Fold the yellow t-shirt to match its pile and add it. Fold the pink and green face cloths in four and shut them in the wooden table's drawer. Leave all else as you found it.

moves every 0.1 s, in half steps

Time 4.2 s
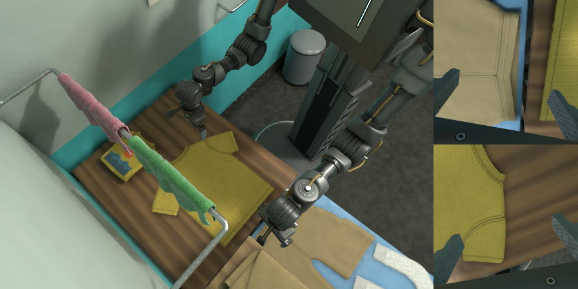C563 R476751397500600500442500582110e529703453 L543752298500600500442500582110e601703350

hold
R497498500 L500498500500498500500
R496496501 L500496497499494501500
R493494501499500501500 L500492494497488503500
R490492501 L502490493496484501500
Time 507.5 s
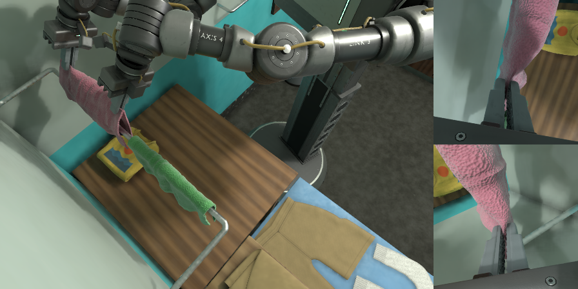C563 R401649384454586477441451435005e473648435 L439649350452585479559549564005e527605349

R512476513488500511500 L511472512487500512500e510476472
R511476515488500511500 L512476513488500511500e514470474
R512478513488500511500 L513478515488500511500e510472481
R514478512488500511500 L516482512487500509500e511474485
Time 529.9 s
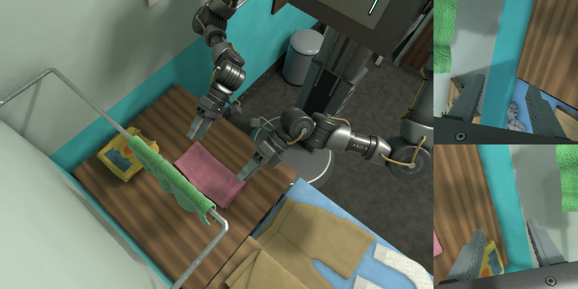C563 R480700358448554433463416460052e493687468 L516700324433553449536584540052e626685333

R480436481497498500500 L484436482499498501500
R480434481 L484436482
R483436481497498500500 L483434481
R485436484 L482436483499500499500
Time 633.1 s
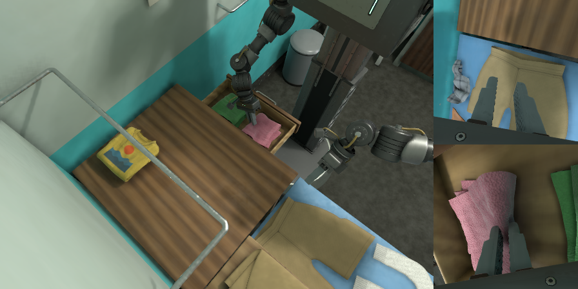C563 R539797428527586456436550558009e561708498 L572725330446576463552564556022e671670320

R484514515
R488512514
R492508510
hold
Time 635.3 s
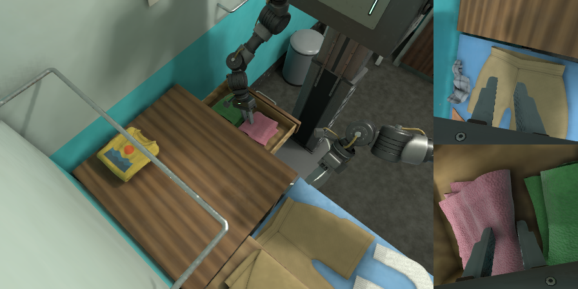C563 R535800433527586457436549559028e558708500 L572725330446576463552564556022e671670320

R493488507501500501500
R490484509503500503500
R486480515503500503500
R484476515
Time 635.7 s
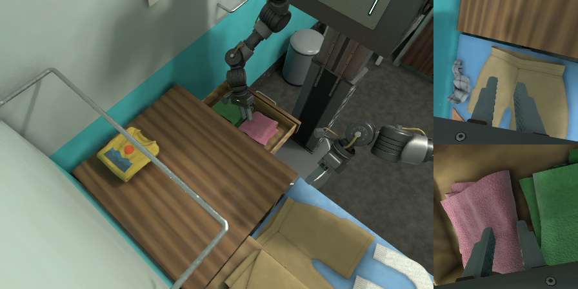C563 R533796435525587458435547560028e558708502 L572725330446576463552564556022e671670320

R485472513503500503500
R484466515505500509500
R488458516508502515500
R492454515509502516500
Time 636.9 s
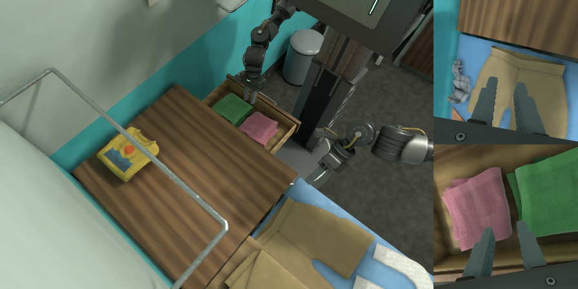C563 R535775445494595468427518566028e580698520 L572725331446576463552564556022e671670320

hold
hold
hold
R516500515494502505500
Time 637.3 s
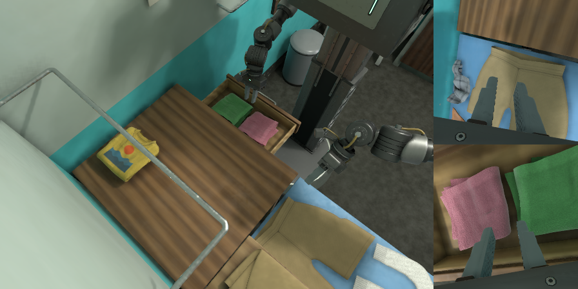C563 R535775446493595468427517567028e582697521 L571725330446576463552564556022e671670320

R535498533488502514500
R542498543485504516500
R540496542483504518500
R536498537485504516500
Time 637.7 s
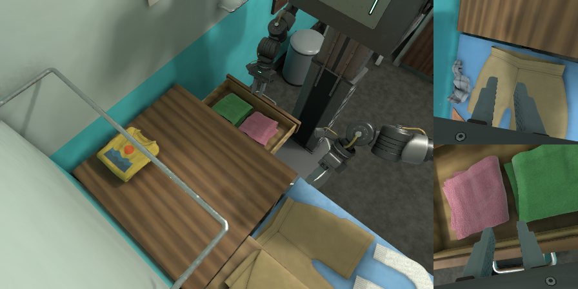C563 R544774454481589459427515567028e592688530 L572725331446576463552564556022e671670320

R536500534486504518500
R538502536486504518500
R540506539485502519500
R540514539485502519500
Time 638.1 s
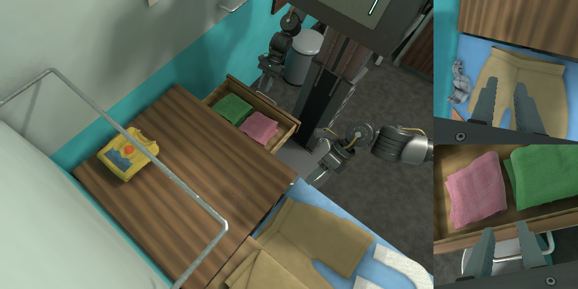C563 R552775462469581450427513567028e601678535 L572725330446576463552564556022e671670320

R541522536483504518500
R530524527483504518500
R519526518485502516500
R508528506489502512500
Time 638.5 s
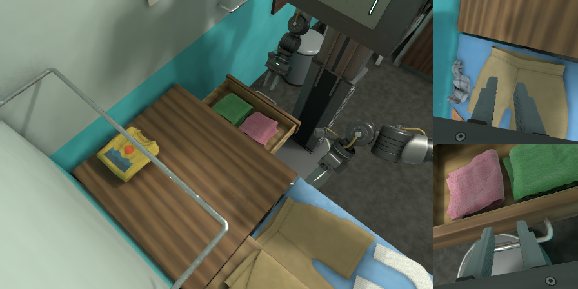C563 R558781467458571443427511567028e604676535 L572725331446576463552564556022e671670320

R500530500491502508500
R497534497494502505500
R497538497496500504500
R497540497494500505500
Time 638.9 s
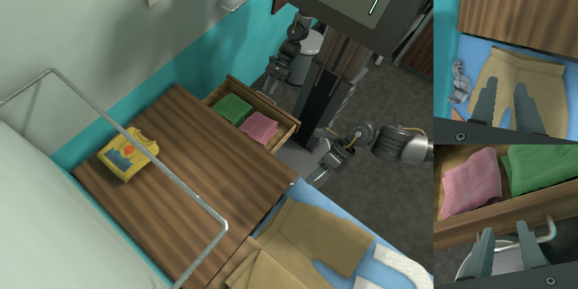C563 R558788467455566440427511567028e601682531 L572725331446576463552564556022e671670320

R495540497494500505500
R497526497
hold
hold
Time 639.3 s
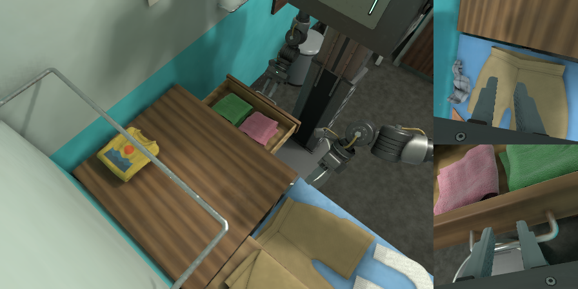C563 R557793466453564439427511567028e598686527 L572725330446576463552564556022e671670320

hold
R497502497
R495506494
R493506493
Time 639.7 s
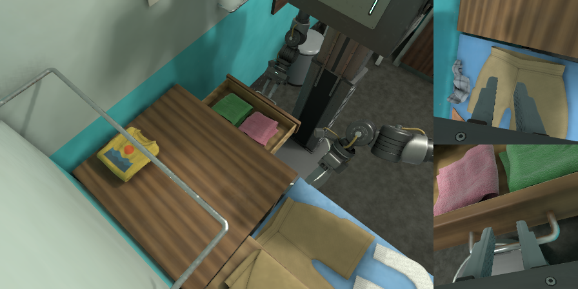C563 R556793465454564439427511567028e597687527 L572725331446576463552564556022e671670320

R490504492
R492504491
R492504491501502501500
R491502490
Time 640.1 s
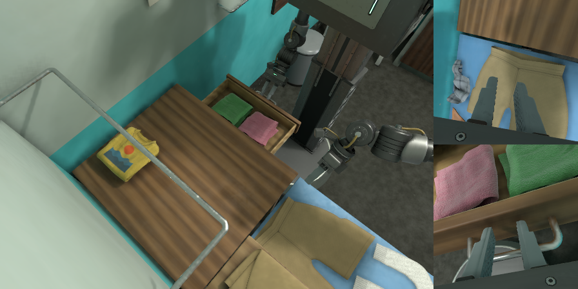C563 R555794463453564439427510568028e597688525 L572725331446576463552564556022e671670320

R489500488
R487500485
R485498484
R479498476
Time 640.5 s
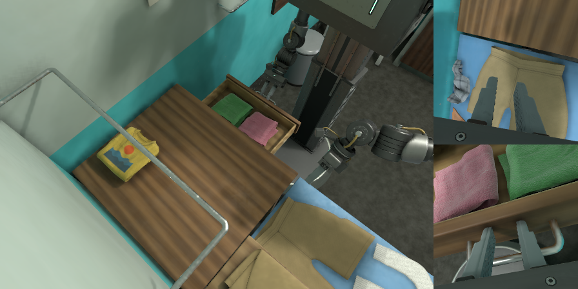C563 R553794462453565440427510567028e596689525 L572725331446576463552565556022e671670320

R475498472
R473498470
R473498470
R473498470
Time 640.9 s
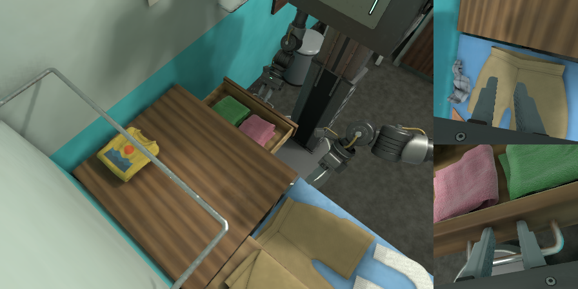C563 R550794458453565440427510567028e595690523 L572725331446576463552564556022e671670320

R472498469
R471498467
R469500466
R469500466
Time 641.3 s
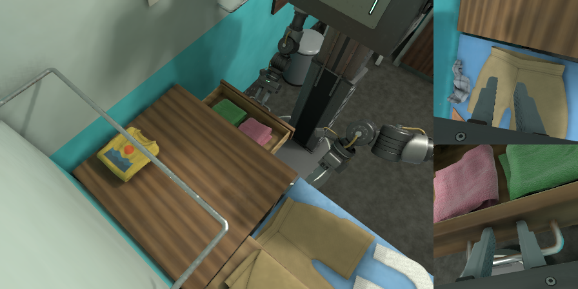C563 R545794453453565440427510567028e593692521 L572725331446576463552564556022e671670320

R468500464
R467498463
R467498463
R465498461
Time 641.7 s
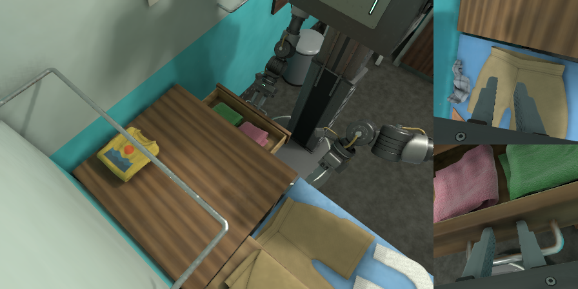C563 R540794448453565440427510567028e591695518 L572725331446576463552564556022e671670320

R464498460
R464498460
R463498458
R461498457
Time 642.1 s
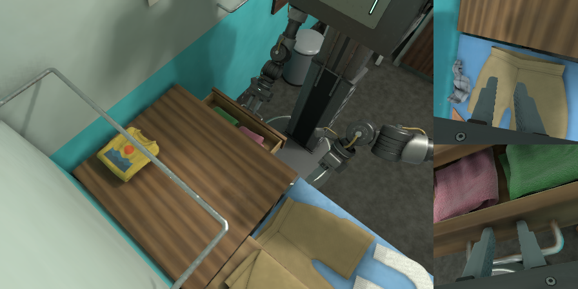C563 R535794441453565440427510567028e588697515 L572725331446576463552564556022e671670320

R460498455
R460498455
R459500454
R459500454
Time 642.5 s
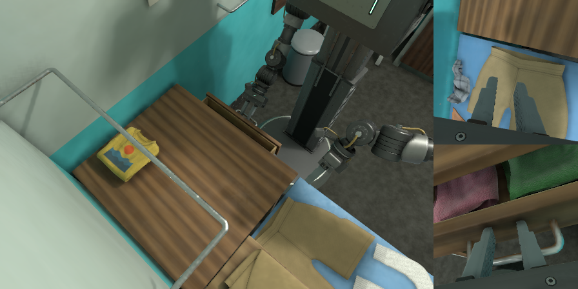C563 R528794434453565440427510567028e584700510 L572725331446576463552564556022e671670320

R459498454
R457498452
R457498452
R468498467
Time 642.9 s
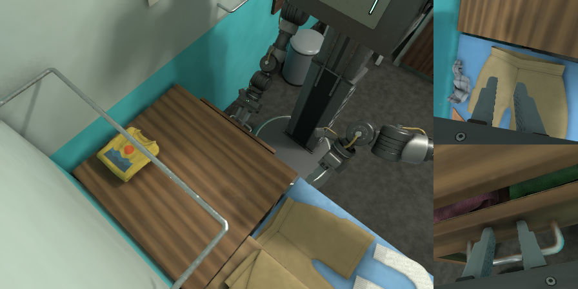C563 R521794426453565440427510567028e579704505 L572725331446576463552564556022e671670320

R481498482
hold
hold
hold
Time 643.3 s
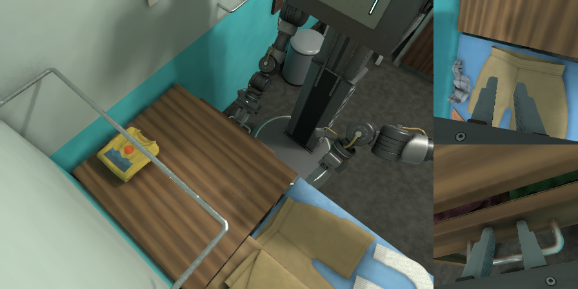C563 R521794426453565440427510567029e578704504 L572725331446576463552564556022e671670320

R488498489
R486498488
R485498486
R485498486
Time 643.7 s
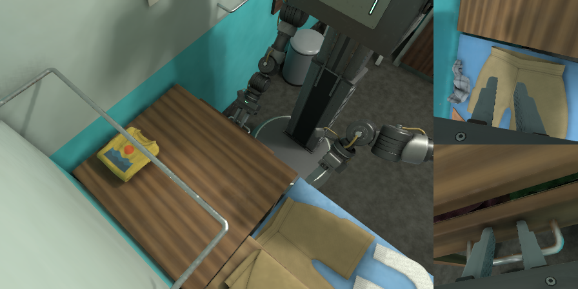C563 R520794425453565440427510567029e578704503 L572725331446576463552564556022e671670320

R484498485
R484498485
R484498485
R485498486
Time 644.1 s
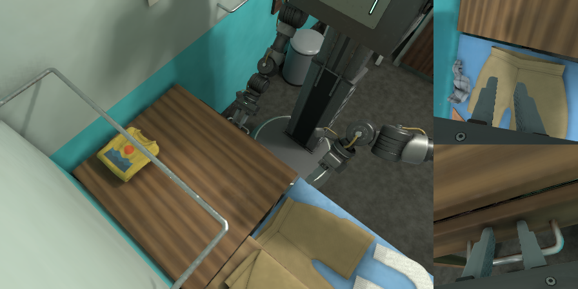C563 R519794424454565440427510567029e577705502 L572725331446576463552564556022e671670320

R485498486
R485498486
R485498486
R485498486
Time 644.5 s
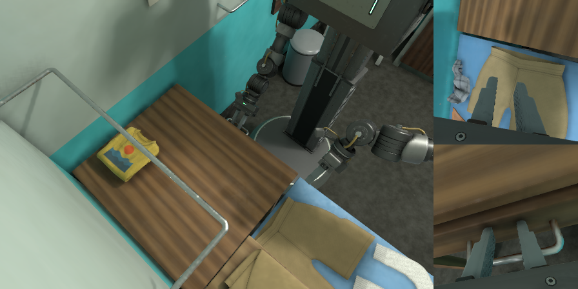C563 R518794423454565440427510567029e576705501 L572725331446576463552564556022e671670320

R485498486
R484498485
R484498485
R484498485
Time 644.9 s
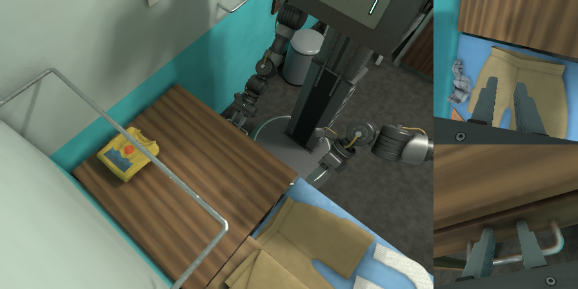C563 R517794421453565440427510567029e576705501 L572725331446576463552564556022e671670320

R485498486
R485498486
R485498486
R485498486
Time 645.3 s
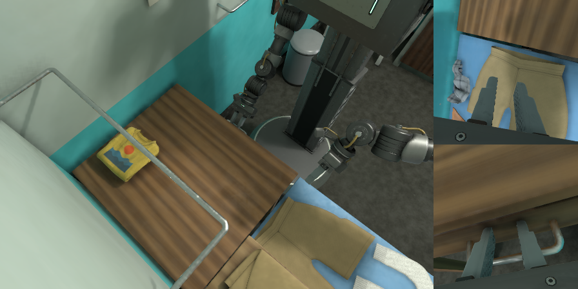C563 R516794420454565440427510567029e575706500 L572725331446576463552564556022e671670320

R485498486
R485498486
R485498486
R485498486
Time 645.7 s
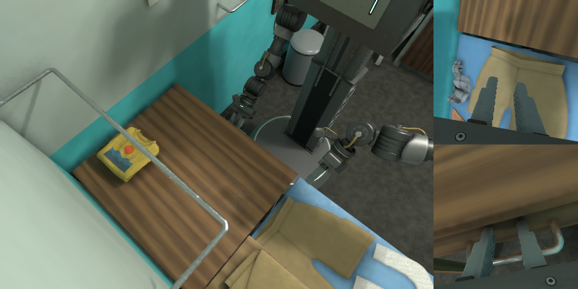C563 R515794419454565440427510567029e574706499 L572725331446576463552564556022e671670320

R485498486
R484498485
R484498485
R485498486
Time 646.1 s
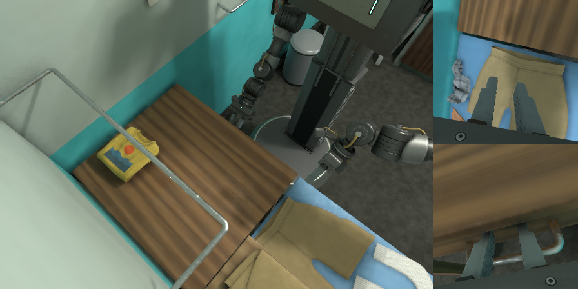C563 R514794418454565440427510567029e573706498 L572725331446576463552564556022e671670320

R485498486
hold
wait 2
R489496491
R488496489
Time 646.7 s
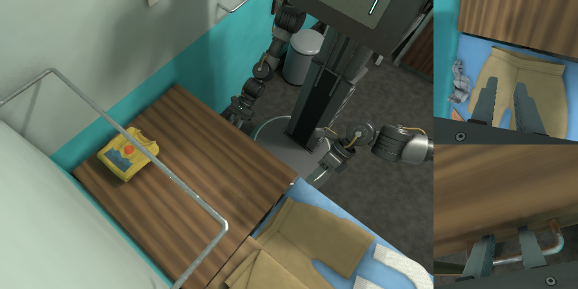C563 R513794417454565440427510567029e573707497 L572725331446576463552564556022e671670320

R486496488
hold
R486496488
R485496486
R484496485
hold
R482496483
R481496482
